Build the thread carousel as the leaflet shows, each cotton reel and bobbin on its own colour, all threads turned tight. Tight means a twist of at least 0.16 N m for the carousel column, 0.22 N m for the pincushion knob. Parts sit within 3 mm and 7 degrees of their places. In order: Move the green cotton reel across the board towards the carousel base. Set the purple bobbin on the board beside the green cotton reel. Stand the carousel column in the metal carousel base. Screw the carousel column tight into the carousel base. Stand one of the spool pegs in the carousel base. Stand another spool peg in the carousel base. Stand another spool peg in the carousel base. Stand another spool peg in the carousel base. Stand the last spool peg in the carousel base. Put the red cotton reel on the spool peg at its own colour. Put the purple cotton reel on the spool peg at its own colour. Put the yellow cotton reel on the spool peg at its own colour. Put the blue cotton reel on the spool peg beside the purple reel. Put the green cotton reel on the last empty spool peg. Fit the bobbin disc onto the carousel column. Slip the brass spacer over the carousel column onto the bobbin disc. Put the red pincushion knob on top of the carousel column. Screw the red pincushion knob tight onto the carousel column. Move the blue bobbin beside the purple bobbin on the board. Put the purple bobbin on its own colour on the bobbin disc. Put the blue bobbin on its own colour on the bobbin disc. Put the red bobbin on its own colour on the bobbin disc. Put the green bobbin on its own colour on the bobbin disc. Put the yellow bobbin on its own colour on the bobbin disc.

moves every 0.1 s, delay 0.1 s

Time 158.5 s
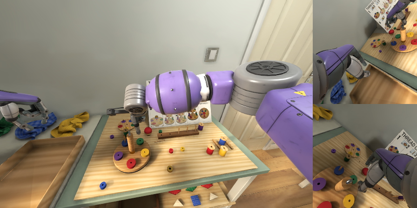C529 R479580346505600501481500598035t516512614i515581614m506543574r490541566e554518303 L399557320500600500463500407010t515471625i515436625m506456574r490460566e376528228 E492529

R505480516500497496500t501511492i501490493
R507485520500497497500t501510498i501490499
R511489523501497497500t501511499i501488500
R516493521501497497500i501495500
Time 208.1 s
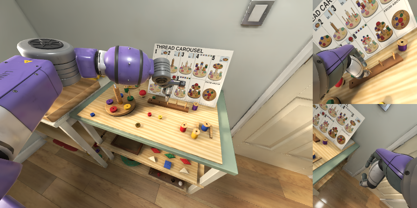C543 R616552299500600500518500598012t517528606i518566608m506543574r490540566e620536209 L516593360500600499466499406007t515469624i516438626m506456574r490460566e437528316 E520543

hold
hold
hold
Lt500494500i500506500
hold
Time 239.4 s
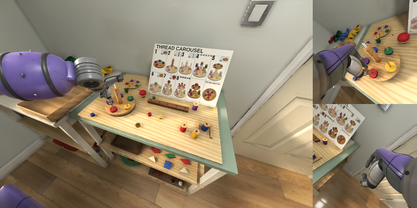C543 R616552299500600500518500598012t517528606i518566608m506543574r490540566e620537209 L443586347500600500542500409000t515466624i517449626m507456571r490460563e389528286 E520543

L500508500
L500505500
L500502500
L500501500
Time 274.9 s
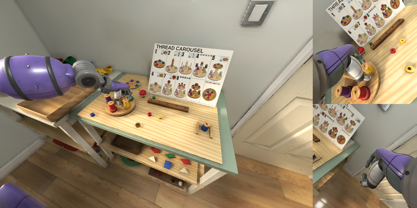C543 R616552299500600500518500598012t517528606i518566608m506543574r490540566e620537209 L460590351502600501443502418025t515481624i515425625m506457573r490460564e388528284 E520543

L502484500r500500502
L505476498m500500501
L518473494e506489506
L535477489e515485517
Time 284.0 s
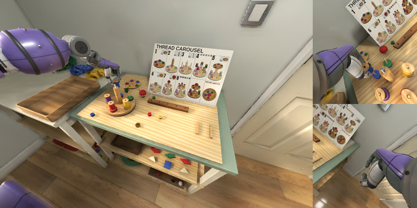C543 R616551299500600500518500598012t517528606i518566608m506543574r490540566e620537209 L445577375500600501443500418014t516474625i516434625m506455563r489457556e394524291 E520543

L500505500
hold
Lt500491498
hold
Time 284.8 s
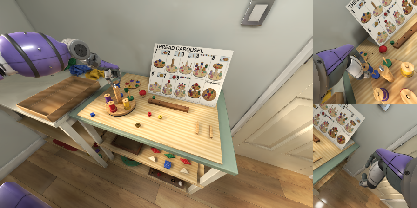C543 R616551299500600500518500598012t517528606i518566608m506543574r490540566e620537209 L445578375501600500443501418014t516474625i516434625m506455563r489457556e394524291 E520543

L500504501
L500507500
L500509500
L500514500
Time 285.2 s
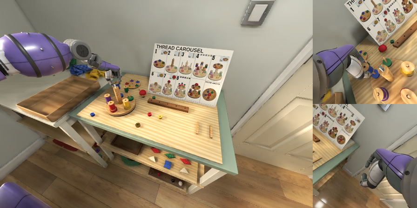C543 R616551299500600500518500598012t517528606i518566608m506543574r490540566e620537209 L445580375500600500443500418014t516474625i516434625m506455563r489457556e394525292 E520543

L500519500
L500520500
L500518500
L500513500
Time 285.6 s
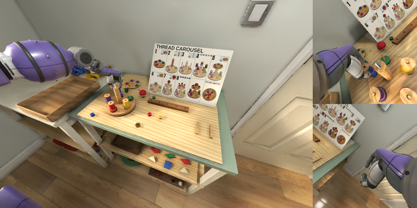C543 R616551299500600500518500598012t517528606i518566608m506543574r490540566e620537209 L445587375500600500443500418014t516474625i516434625m506455563r489457556e395527293 E520543

L500508500e501499502
hold
Lt499492498
hold
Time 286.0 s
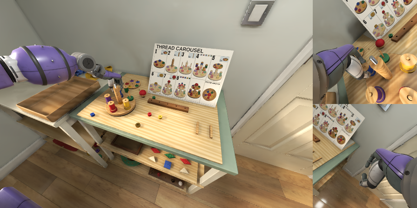C543 R616552299500600500518500598012t517528606i518566608m506543574r490540566e620537209 L445590375500600500443500418014t516474625i515434625m506455563r489457556e395527293 E520543

hold
Lt500496499i500504499
Lt501500500i500500501
Lt501501500i500499500
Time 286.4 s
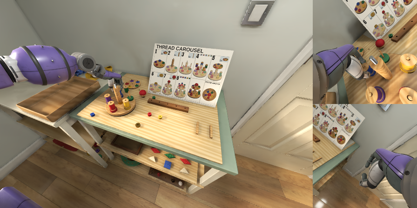C543 R616552299500600500518500598012t517528606i518566608m506543574r490540566e620537209 L445590375500600500443500418015t515474624i515434626m506455563r489457556e395527293 E520543

Lt501501500i501499500
Lt500502500i500498499
Lt500503500i500497500
Lt500507500i500492500m500501504r500501504
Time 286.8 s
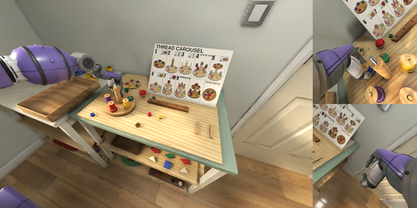C543 R616552299500600500518500598012t517528606i518566608m506543574r490540566e620537209 L445590375500600500443500418018t515476624i516432625m506455563r489457556e395527293 E520543

Lm500502507r500501505
Lt500503500i500496500m500502507r501501505
Lm500500506r501501505
L500498500m500500505r500501505
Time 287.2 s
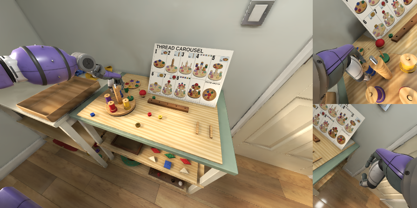C543 R616552299500600500518500598012t517528606i518566608m506543574r490540566e620537209 L445590375500600500443500418026t515482624i516425626m506457570r490458561e395527293 E520543

L500495500r500501504
L500489501
L500482500
L500478500
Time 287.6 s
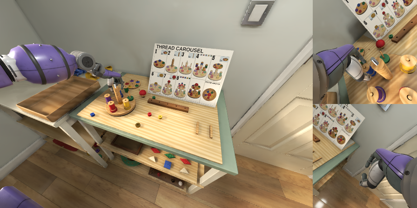C543 R616552299500600500518500598012t517528606i518566608m506543574r490540566e620537209 L445587376500600500443500418026t515482624i516425626m506457574r490460566e395526292 E520543

L500478500
L500483500
L500488500
L500494500
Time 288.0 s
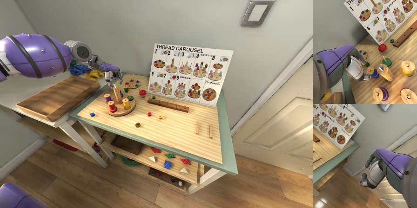C543 R616552299500600500518500598012t517528606i518566608m506543574r490540566e620537209 L445579375500600500443500418026t515482624i516425626m506457574r490460566e394525292 E520543

hold
hold
hold
B500501500
B500504500
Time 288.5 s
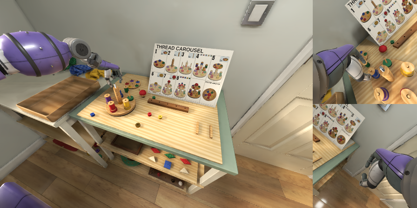C543 R616552299500600500518500598012t517528606i518566608m506543574r490540566e620537209 L445578375500600500443500418026t515482624i516425626m506457574r490460566e394525292 E520543

B500508500
B500512500
B500516500
B500519500
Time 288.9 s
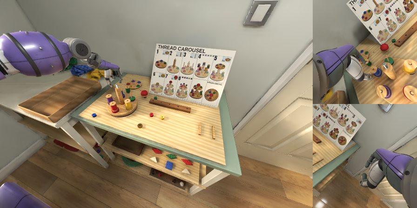C543 R616552299500600500518500598012t517528606i518566608m506543574r490540566e621537209 L445578375500600500443500418026t515482624i516425626m506457574r490460566e395525292 E520543

B500523500
B500526500
B500529500
B500532500
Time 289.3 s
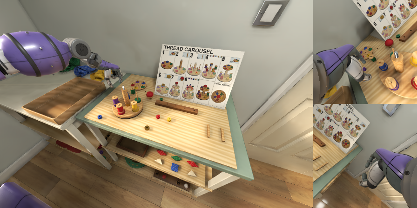C543 R616552299500600500518500598012t517528606i518566608m506543574r490540566e620537209 L445578375500600500443500418026t515482624i516425626m506457574r490460566e394525292 E520543

B500535500
B500537500
B500537500
B500538500
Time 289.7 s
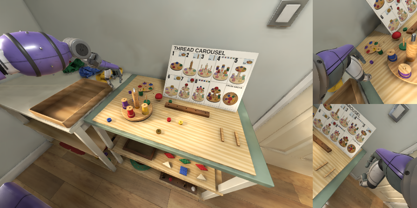C543 R616551299500600500518500598012t517528606i518566608m506543574r490540566e620537209 L445578375500600500443500418026t515482624i516425626m506457574r490460566e394525292 E520543

B500540500
B500539500
B500539500
B500538500
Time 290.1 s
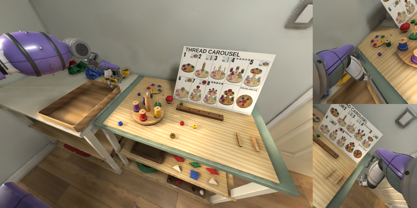C543 R616551299500600500518500598012t517528606i518566608m506543574r490540566e620537209 L445578375500600500443500418026t515482624i516425626m506457574r490460566e394525292 E520543

B500538500
B500536500
B500535500
B500532499
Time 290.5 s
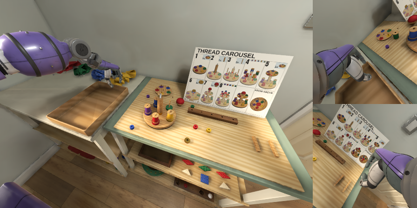C543 R616551299500600500518500598012t517528606i518566608m506543574r490540566e620537209 L445578375500600500443500418026t515482624i516425626m506457574r490460566e394525292 E520543

B500530499
B500527500
B500523501
B500520500
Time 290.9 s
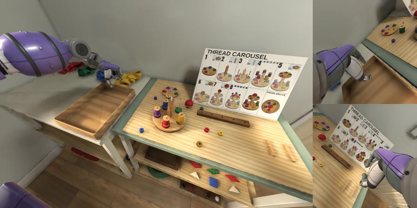C543 R616551299500600500518500598012t517528606i518566608m506543574r490540566e620537209 L445578375500600500443500418026t515482624i516425626m506457574r490460566e394525292 E520543

B500516500
B500513500
B500509500
hold
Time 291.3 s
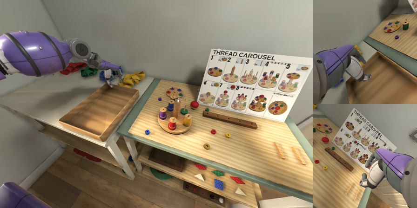C543 R616551299500600500518500598012t517528606i518566608m506543574r490540566e621537209 L445578375500600500443500418026t515482624i516425626m506457574r490460566e394525292 E520543

hold
hold
hold
hold
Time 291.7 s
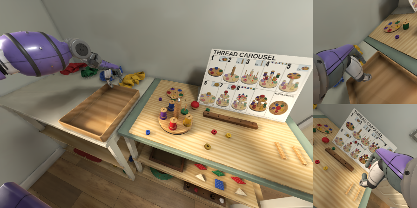C543 R616552299500600500518500598012t517528606i518566608m506543574r490540566e620537209 L445578375500600500443500418026t515482624i516425626m506457574r490460566e394525292 E520543

L505501500
L513501499
L525502498
L533503497
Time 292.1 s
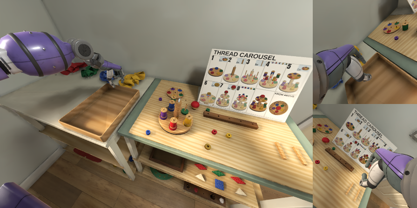C543 R616552299500600500518500598012t517528606i518566608m506543574r490540566e620537209 L450579375500600500443500418026t515482624i516425626m506457574r490460566e396524294 E520543

L546505495
L555505495e523492519
L563505494e530489523
L564504494
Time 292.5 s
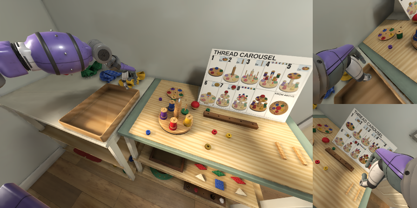C543 R616551299500600500518500598012t517528606i518566608m506543574r490540566e620537209 L472580373500600500443500418026t515482624i516425626m506457574r490460566e405521301 E520543

L565505494
L563505494
L563505494e544495520
L562505494
